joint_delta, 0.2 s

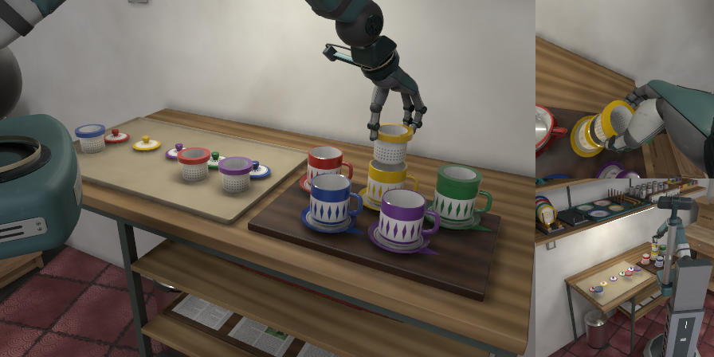R joints -4 43 88 12 0, 722 64 182, 0 0 -100, 100 7 0, 70, tips 15 4 124, 21 89 125, 4 89 125. Torso joints 734. Base. Camera 162 -597 484, 37 82 -44, 91 -41 0

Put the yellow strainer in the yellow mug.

R500505500495500486t501518500i499488500m501494500
